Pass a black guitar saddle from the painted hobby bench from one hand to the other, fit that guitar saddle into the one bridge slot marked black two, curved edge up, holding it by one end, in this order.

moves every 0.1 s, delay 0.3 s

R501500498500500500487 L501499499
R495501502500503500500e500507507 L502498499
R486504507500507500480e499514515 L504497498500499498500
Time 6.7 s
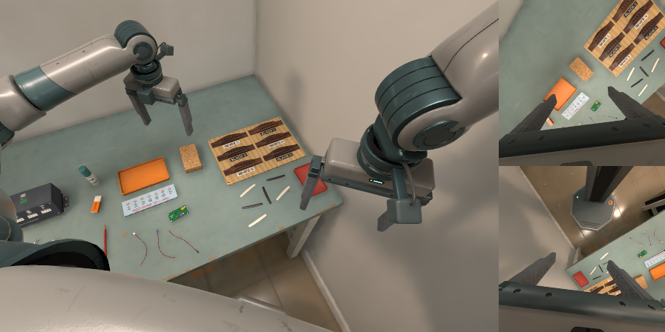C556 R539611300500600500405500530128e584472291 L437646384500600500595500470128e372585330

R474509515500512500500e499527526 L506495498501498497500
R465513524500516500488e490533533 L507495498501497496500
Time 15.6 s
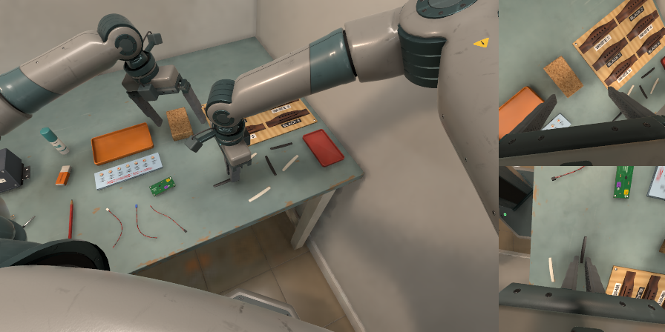C556 R486654346500600501457499590016e557542328 L449638382524597505596477486128e368585326

R501503499e500508500
hold
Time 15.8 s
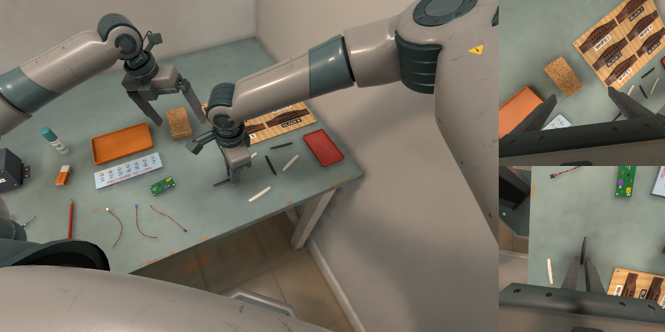C556 R486655346500600501457499590016e558545328 L449638382524597505596477486128e368585326

hold
hold
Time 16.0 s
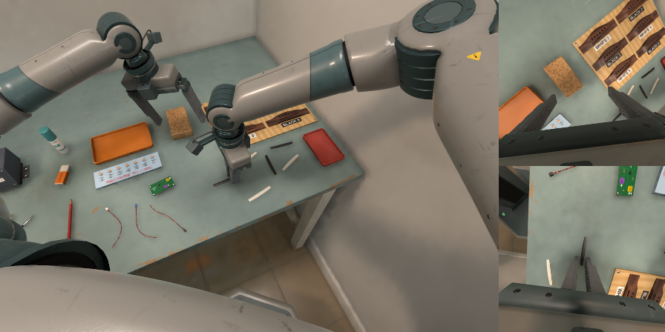C556 R486656346500600500457499590016e558547328 L449637382524597505596477486128e368585326

R501500499
R501499499500500500484
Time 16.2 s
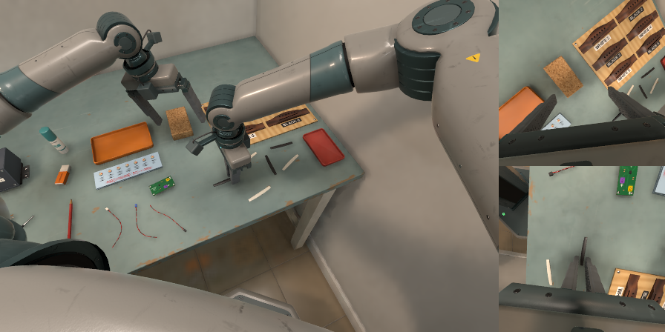C556 R486656346500600501457499590016e558547328 L449637383524597505596477486128e368585326

hold
hold
hold
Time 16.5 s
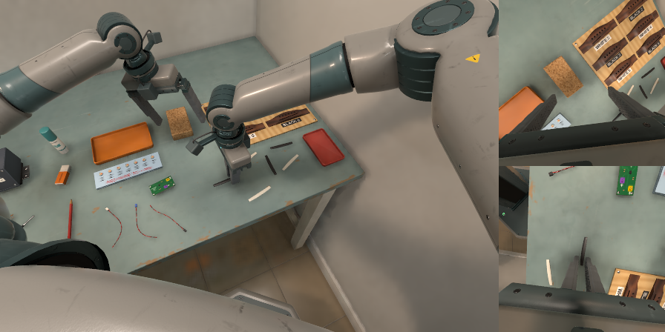C556 R486656346500600500457500590016e558547328 L449637383524597505596477486128e368585326

hold
hold
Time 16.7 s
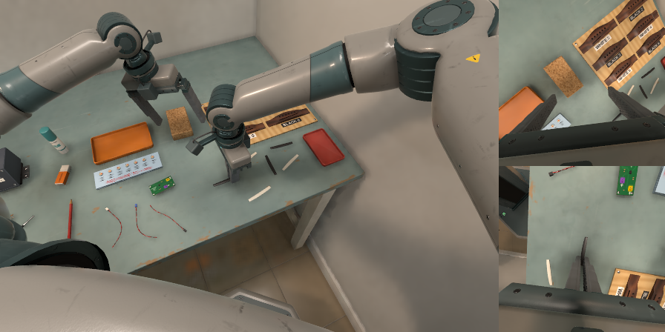C556 R486656346500600500457500590007e558547328 L449637382524597505596477486128e368585326

R500488500500503500500 L500494501502496495477
R500477502499506501500 L500487503504491489460
R499463509496515502500 L502476502506486481473
R499456516493524503500 L506468498507483476473
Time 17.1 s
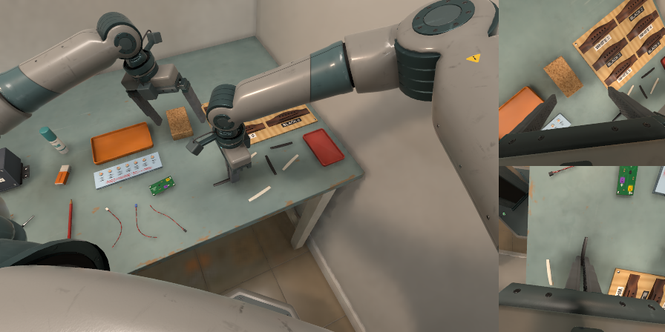C556 R486656346500600500457500590007e559547328 L449637382524597505596477486128e368585326

R499453524491530504500 L512461494508481473500
R499454530491531504500e504489499 L518458492509481472478
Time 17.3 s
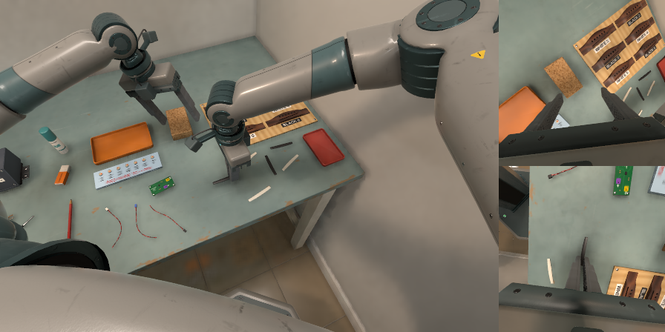C556 R486653347500600500460500592007e559545328 L448635383529595508596472490088e365584323

R500456535492530504500e501490499 L525458491509480472500
R501458538492529504500e497491499 L529460492509480471477
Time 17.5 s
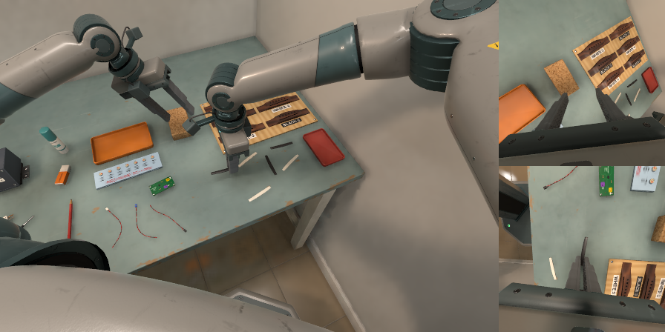C556 R486645350498600496472503596007e561542328 L449630383541590515591459499061e359581317

R502460540492529504500 L535464495509481471500
R503461541492529504500 L539469500509482471500
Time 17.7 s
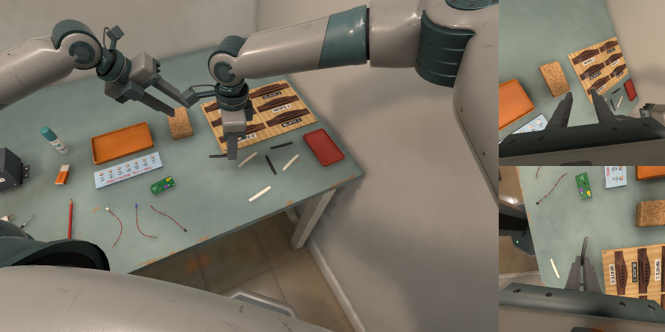C556 R486637355494599491492508599007e563540328 L452623382553581526583444507039e352576310

R505462541493529504500 L543478509508482472500e518563492
R507464539493529504500 L543486517508482473500e533584495
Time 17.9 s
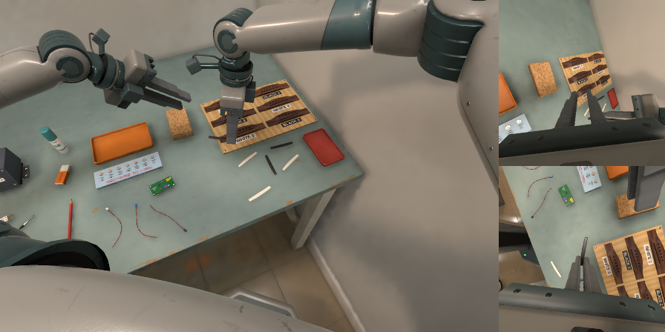C556 R486629362490599487510514599007e563538327 L457616381562569538570430513016e348572304

R507471532494524503500 L536494520506486479500e538577499
R507479522496518503500 L526499518504491487500e533556502
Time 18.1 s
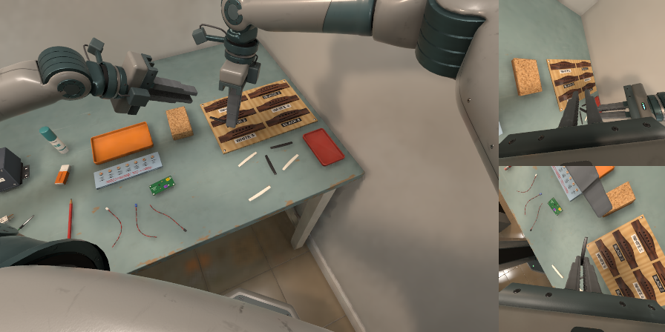C556 R486622370484598484528520594007e561537328 L463610381568555549555418517016e347574302

R504488511498510501500 L515501511
hold
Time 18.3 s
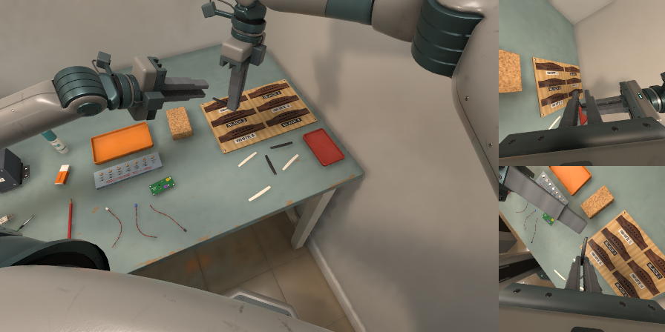C556 R487615377479596483544525586007e560537327 L471608384570541558538409518016e352589300

R501497499500501500500 L502499500501499500500
L500499499
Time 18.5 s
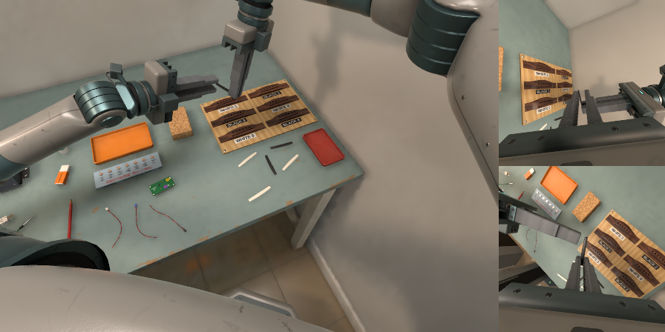C556 R488611382475595483554529579007e558537327 L476607387570533564528406518016e358600300

R501499498
hold
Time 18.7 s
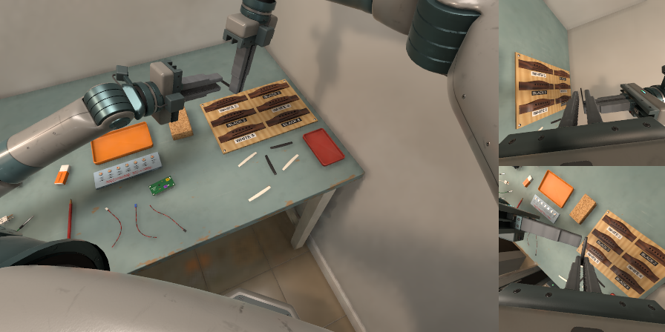C556 R489610383474595483557529577007e558536327 L478607389569531565526405518016e361603301

L503500500
L504500501
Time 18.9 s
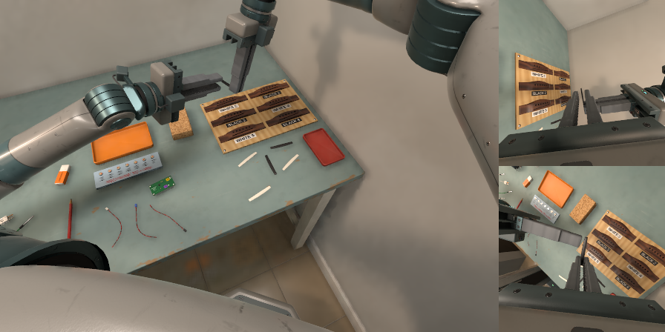C556 R489610383474595483557529577007e559536327 L478608389569531566526405517016e361604301

L504501502500501500500
L504500502
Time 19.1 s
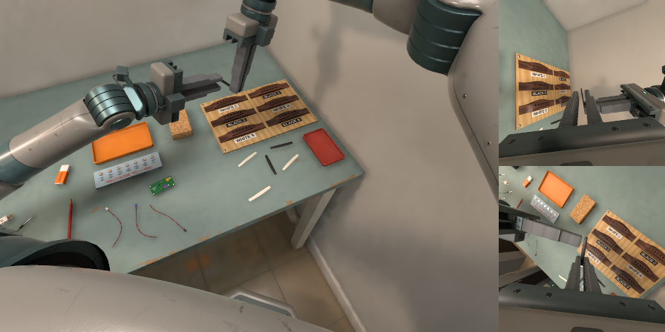C556 R489610383474595483557529577007e559536327 L478608389569531566526405517016e361604301

hold
hold
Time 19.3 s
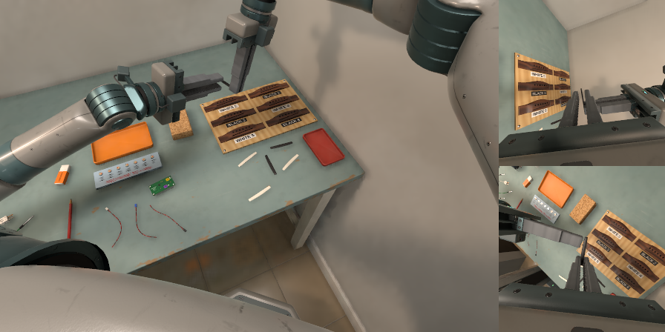C556 R489610383474595483557529577007e559536327 L479608389569531566526405517016e362604301

L501499499
L501499499500500500484
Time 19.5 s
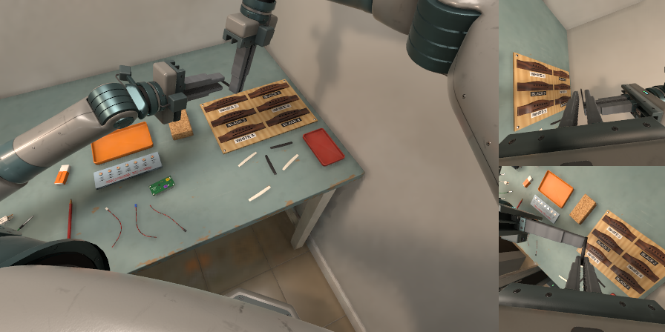C556 R489610383474595483557529577007e558536327 L479608390569531565526405517016e362604302

hold
hold
